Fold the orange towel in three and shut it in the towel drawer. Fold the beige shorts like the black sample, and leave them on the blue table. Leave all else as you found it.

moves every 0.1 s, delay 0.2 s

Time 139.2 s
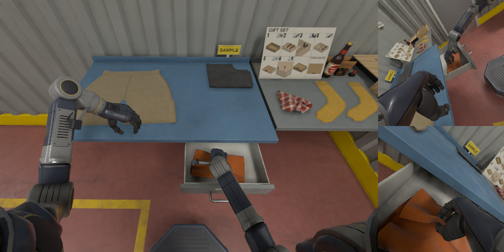C553 R530694341500600503517497598008t516539622i521561625m504560624r488558622l472560609e553633239 L441628343500600500402500483036t515479624i521428625m504427625r488427622l473425610e409614277 E500553

Rm500500501r500498500l500499500
Rt500502499i500498499
Rt501515494i499491497m500496499
Rt503528487i499484494m500493497
Rt505535481i499480491m500491495
Rm500492496
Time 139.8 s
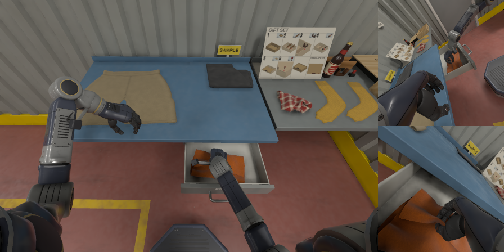C553 R530694341500600504517496598006t515539622i521559625m504559624r488556622l472558609e553633240 L441628343500600500402500483036t515479624i521428625m504427625r488427622l473425610e409614277 E500553

Ri499479491m500492496l501499500
Rr500499500l501498500
Rt505532482i499478491m501491497
Rr500498500
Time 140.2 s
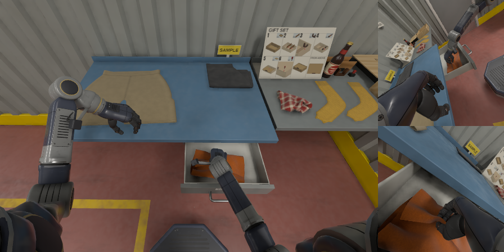C553 R530694341500600504517496598003t515542622i520560625m504558624r488556622l472558609e553633240 L441628343500600500402500483036t515479624i521428625m504427625r488427622l473425610e409614277 E500553

Ri502477491l500499500
Rt507533481m501491496
Ri502477490l500499500
Rt504534481r500499500l500499500
